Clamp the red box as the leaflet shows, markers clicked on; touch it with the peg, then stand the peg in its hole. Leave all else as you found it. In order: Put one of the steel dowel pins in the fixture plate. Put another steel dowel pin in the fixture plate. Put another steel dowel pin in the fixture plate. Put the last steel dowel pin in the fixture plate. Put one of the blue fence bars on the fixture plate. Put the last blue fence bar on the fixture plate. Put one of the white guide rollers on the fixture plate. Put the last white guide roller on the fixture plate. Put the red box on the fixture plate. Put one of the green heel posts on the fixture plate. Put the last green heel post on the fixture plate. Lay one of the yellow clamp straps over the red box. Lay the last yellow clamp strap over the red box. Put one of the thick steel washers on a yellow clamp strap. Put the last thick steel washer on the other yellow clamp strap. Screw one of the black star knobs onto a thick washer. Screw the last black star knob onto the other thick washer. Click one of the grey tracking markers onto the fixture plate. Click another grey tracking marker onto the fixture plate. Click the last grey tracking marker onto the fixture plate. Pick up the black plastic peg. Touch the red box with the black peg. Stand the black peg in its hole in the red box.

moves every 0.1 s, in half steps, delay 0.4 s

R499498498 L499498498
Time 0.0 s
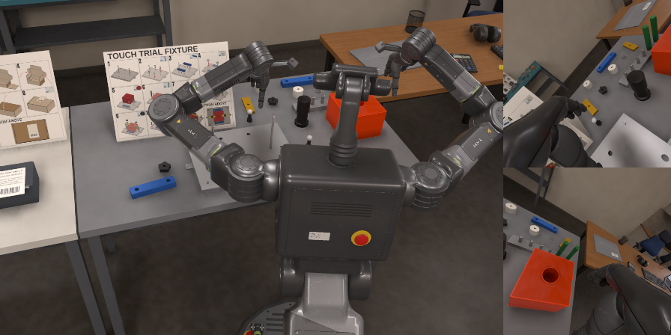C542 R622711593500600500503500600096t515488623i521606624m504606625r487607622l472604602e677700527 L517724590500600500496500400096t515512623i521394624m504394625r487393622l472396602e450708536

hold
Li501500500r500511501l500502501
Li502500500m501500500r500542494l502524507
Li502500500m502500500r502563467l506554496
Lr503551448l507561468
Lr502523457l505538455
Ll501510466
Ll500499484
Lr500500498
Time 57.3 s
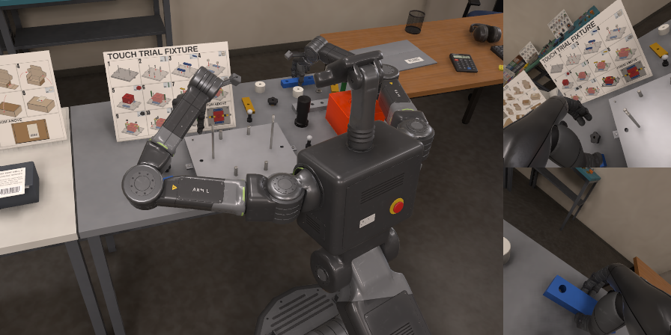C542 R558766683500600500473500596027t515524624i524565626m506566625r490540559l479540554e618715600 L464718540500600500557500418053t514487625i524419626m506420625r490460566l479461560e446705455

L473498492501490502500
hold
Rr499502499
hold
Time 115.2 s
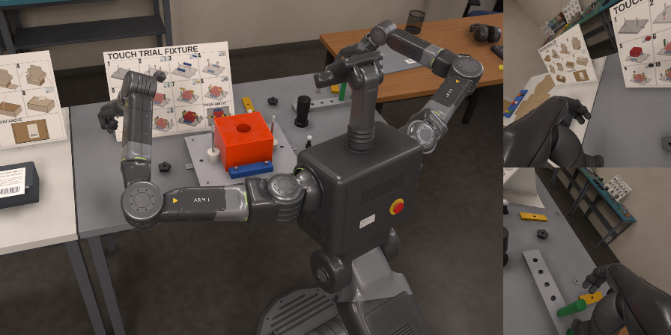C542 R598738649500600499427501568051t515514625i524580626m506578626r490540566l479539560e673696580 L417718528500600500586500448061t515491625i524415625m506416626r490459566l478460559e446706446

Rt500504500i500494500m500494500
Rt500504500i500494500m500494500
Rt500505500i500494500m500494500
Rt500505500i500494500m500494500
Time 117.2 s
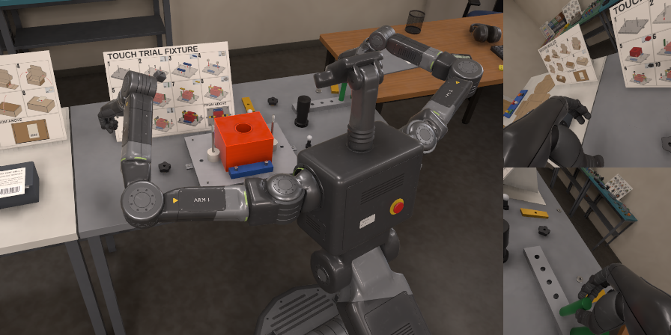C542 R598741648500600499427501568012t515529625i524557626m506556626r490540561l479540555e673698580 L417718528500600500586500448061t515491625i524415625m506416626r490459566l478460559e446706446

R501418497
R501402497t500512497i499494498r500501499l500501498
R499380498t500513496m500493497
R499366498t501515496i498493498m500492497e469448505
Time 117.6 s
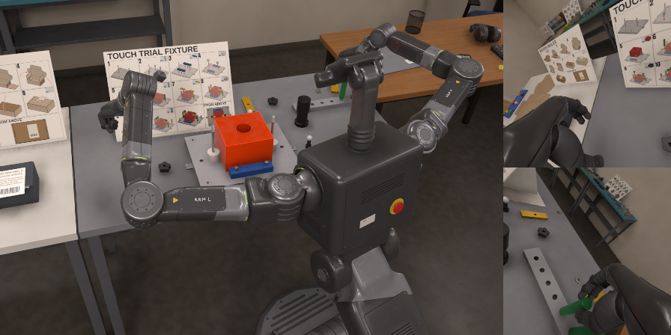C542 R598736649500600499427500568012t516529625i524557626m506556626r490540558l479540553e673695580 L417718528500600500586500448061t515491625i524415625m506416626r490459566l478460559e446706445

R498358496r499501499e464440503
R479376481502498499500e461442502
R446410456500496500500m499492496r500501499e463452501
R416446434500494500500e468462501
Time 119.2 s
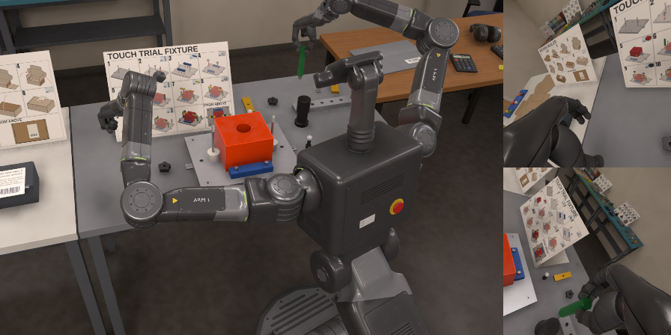C542 R544694609500600500420500560012t516529625i524557626m506556626r490542556l478541551e640664582 L417718528500600500586500448061t515491625i524415625m506416626r490459566l478460559e446706446

R393498416499494503500e399476475
R396498417501492502500t500514496r499501500e398482471
R396498417500492500500e394488464
R394498418500494500500e391494456
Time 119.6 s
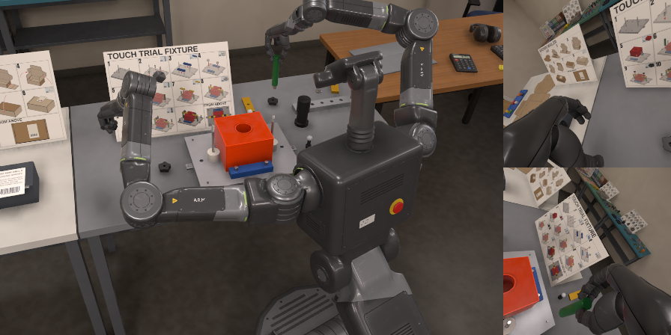C542 R522694593500600500417500556012t516530625i524557626m506556626r490542556l478541551e621657579 L417718527500600500586500448061t515491625i524415625m506416626r490459566l478460559e446706446

R394496418501494502500e390500450
R394496418501494502500
R396496417501492502500e385534457
R402512421e386558469
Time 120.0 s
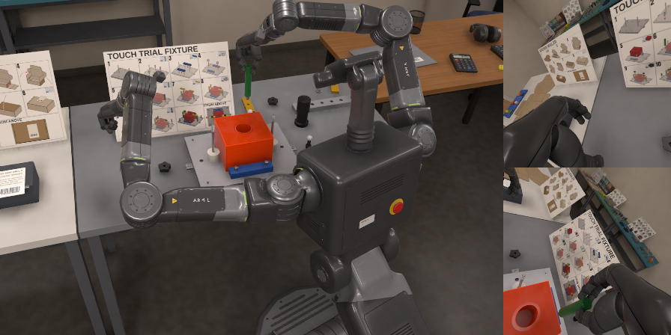C542 R500694576500600500415500552012t515529625i524557626m506556626r490543556l478541551e600654572 L417718527500600500586500448061t515491625i524415625m506416626r490459566l478460559e446706446

R413538431499494503500e398564473
R438574453e431558487
R470606476e462562519
R495626493e481576546
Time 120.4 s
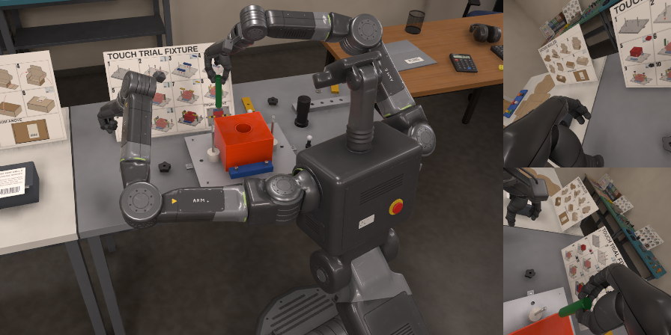C542 R478695560500600501412500548012t515529625i524557626m506556626r490543556l478541551e577660563 L417718527500600500586500448061t515491625i524415625m506416626r490459566l478460559e446706446

R506636499e488584551
R504620500e485582540
R504598498e487568525
R503564497e489548514
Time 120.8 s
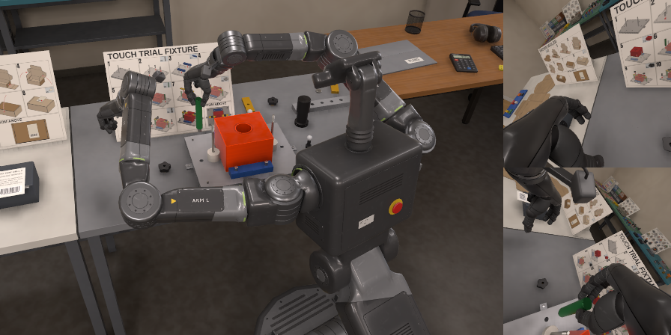C542 R469714554500600500412500547012t515529625i524557626m506556626r490543556l478541551e568673566 L417718527500600500586500448061t515491625i524415625m506416626r490459566l478460559e446706446

R504530498e493524505
Re496512502
hold
hold
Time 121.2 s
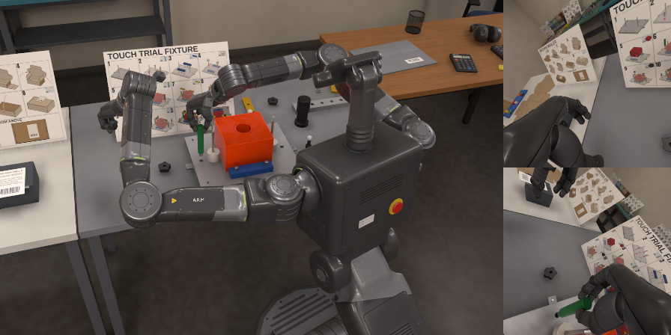C542 R469735554499600500412499547012t515529625i524557626m506556626r490543556l478541551e566686573 L417718527500600500586500448061t515491625i524415625m506416626r490459566l478460559e446706446

hold
hold
R505496498t499514496i499493497m500493497
hold
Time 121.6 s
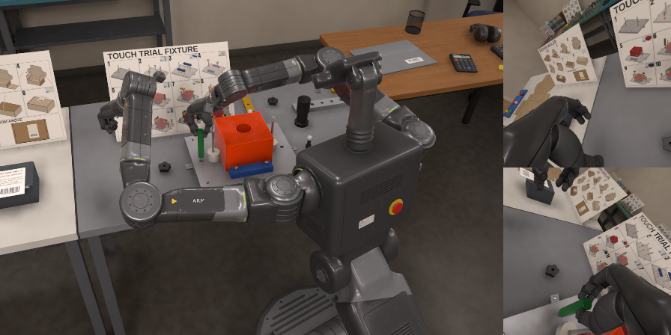C542 R469736554499600500412499547012t515529625i524557626m506556626r490543556l478541551e566688573 L417718528500600500586500448061t515491625i524415625m506416626r490459566l478460559e446706446

R504496500
hold
hold
hold
R502498499504500498500
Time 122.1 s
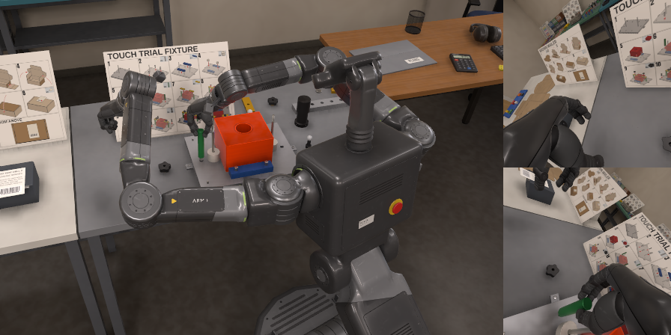C542 R470736554499600500412499547012t515530625i524556625m506557626r490543556l478541551e566687573 L417718527500600500586500448061t515491625i524415625m506416626r490459566l478460559e446706446

R500498500507500497500
R500498500507500495500
R501500502
R503502501e493514499
R504506500e495518502
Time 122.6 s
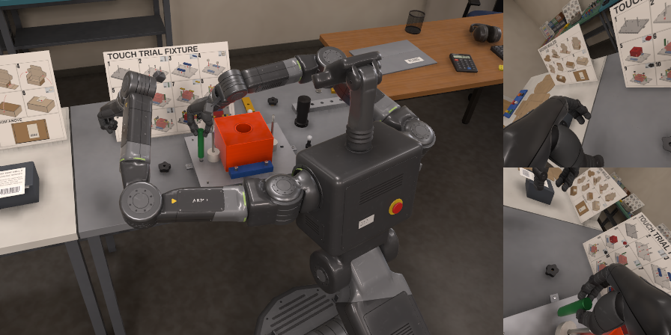C542 R470736554500600501412499547012t514530624i524556625m506557626r490543556l478541551e566687572 L417718528500600500586500448061t515491625i524415625m506416626r490459566l478460559e446706446

R504508498e494516501
R504510498t501514496e494516501
R502510499
R502510499
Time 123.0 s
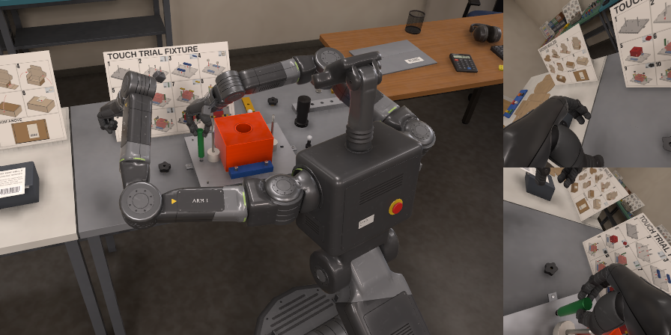C542 R469737554502600503412500547012t514530624i524556625m506557626r490543556l478541551e565689572 L417718527500600500586500448061t515491625i524415625m506416626r490459566l478460559e446706446

R502508499
R504508498
R504506498
hold
